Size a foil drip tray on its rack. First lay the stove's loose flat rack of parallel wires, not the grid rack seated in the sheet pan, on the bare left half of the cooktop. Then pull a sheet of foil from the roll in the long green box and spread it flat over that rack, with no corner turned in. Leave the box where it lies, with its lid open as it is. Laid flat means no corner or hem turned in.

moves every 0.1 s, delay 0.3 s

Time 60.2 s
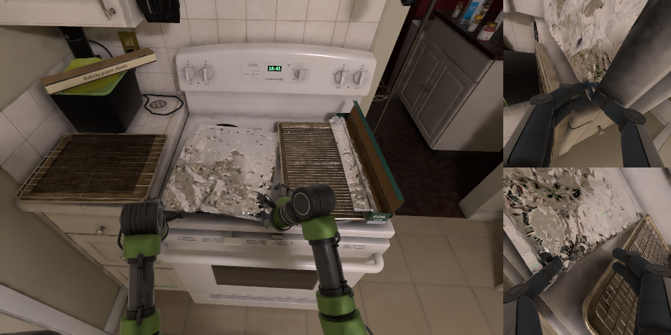C548 R519667366484564575553442562075t500453645i512544647m488545647e555660260 L429671362471553579518585450007t500512646i512489646m488489646e449662249

L479497488m500499501
R497499499t500499501 L474497486
L470494482502496501500
R495499498t500500501 L466491477504495501500m500496502
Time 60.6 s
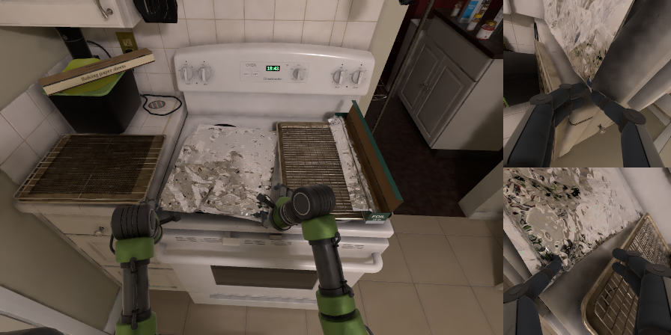C548 R519667366483564575553442562075t500453645i512544647m488545647e554660260 L427671360473553580517585449006t500512646i512489646m488491646e448662247

R494499498 L461486472506494502500
R494498498500500499500t500499500 L494501498500500499500t500499500i500501500m500492503
R494498498 L512506508m500496501
R503499500 L526507516m500500499
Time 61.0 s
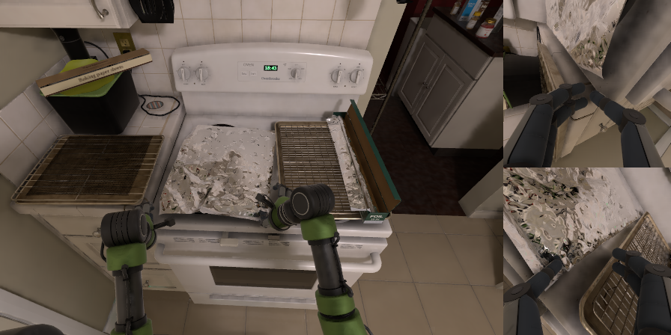C548 R513666362483565575553442562074t500454646i512544647m488545647e547659256 L420668355476552582515585450004t500512646i512489646m488494645e442661240

R510501502500501501500t500500499 L520502510499502500500i500498501
R511500501 L514500507
Rt500501500
L502499502m500493504
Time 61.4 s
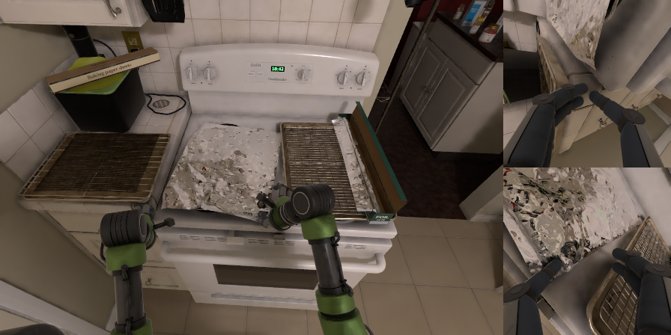C548 R519666363483565574552442562075t500453646i512544647m488545647e557659259 L425669354475552582516585450004t500512646i512493645m488488647e452661241

R498499499 L498499500m500492504
R497500499 L497499500m500491505
R498500500 L497500500m500489505
R499497499 L498499498t500507500i500493500m500480505
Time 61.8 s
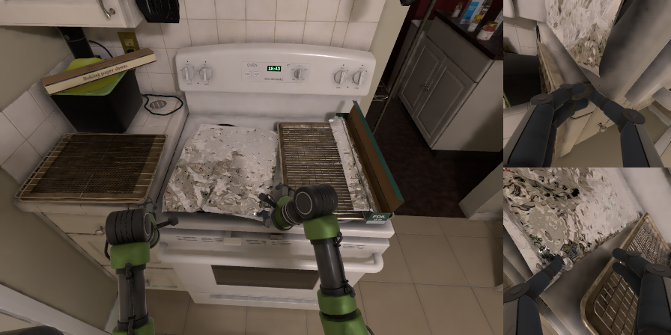C548 R520667366484564575553442562074t500454646i512544647m488545647e555660260 L427670359476552582515585450002t500512646i512489647m488495644e449662245

R499490497 L500497492t500516500i500484500m500470504
R500483492501501500500 L502493486t500516500i500484500m500466503
R503479485503501501500 L505488481502501501500m500463501
R507478477505502502500 L508485478504502501500
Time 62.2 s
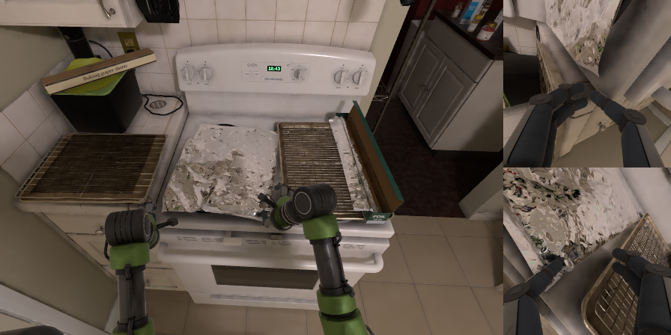C548 R520667366483564575553442562074t500454646i512544647m488545647e555660261 L427670358476553581516585450009t500515646i512486647m488493645e449662244

R512480470507503504500 L511481476506503502500m500500499
R515482465508504505500 L512478476508504503500m500512500
R516484463508505505500 L512476478510504503500m500514500
R516485463508505505500 L510477481510504503500
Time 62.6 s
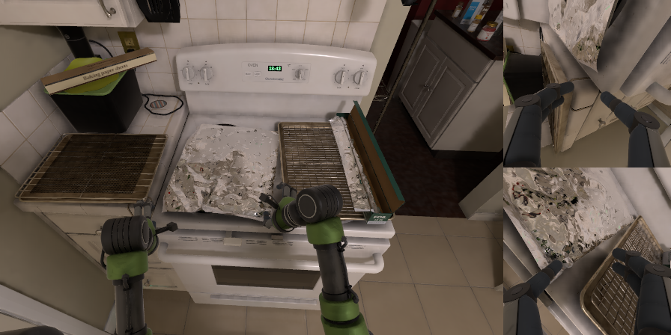C548 R520660358483562577554441560074t500454646i512544647m488545647e556660255 L428666348476551583515586452047t500529646i512473647m488457647e450661235

R515485465509505505500 L509480484509503503500
R514486467508504504500 L507485488506503502500m500502500
R512488471507504503500 L504491492504502501500
R509491478505503503500
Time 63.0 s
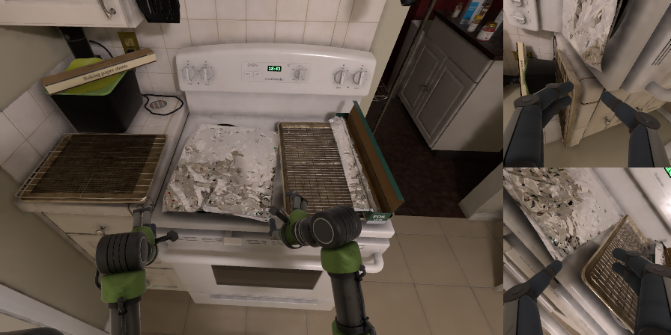C548 R526655351485554582560439551074t500454646i512544647m488545647e558662245 L432660346478542588510591459040t500529646i512472647m488471647e451660229

R505494487
R503497494502501501500
hold
hold
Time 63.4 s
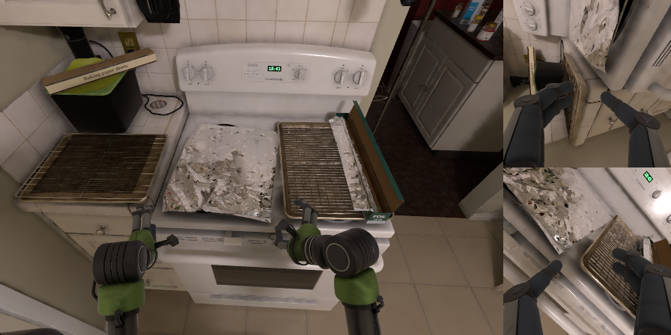C548 R529652343486548587565438545074t500454646i512544647m488545647e561661232 L433657344480538590508593463040t500529646i512472647m488472647e451659224

hold
L501499499
hold
hold
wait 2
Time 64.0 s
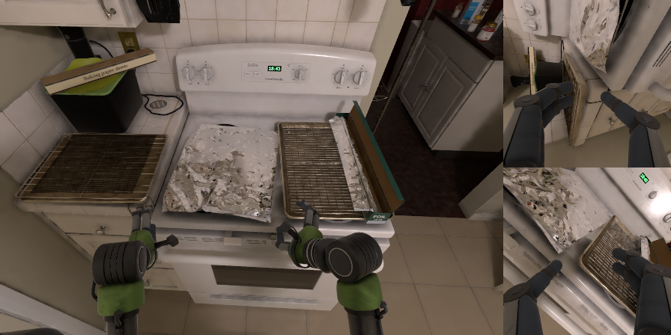C548 R530651342486547587565438543074t500454646i512544647m488545647e561661229 L433657344480537591508593463040t500529646i512472647m488472647e451659224

hold
hold
hold
hold
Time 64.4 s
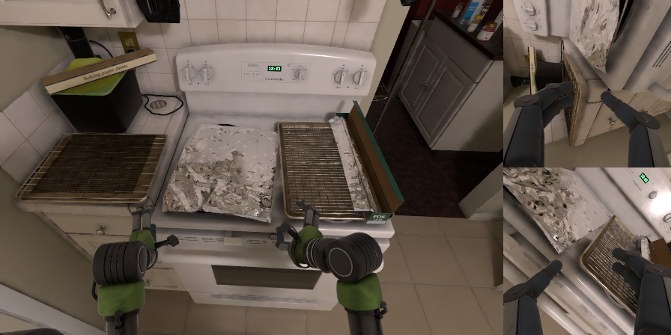C548 R530651342486547587565438543074t500454646i512544647m488545647e561661229 L433656344480537591508593463040t500529646i512472647m488472647e451659224

hold
hold
hold
hold
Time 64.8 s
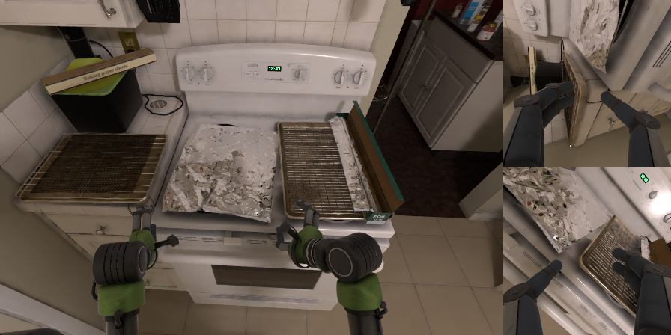C548 R530651342486547587565438543074t500454646i512544647m488545647e561661229 L433656344480537591508593463040t500529646i512472647m488472647e451659224

done
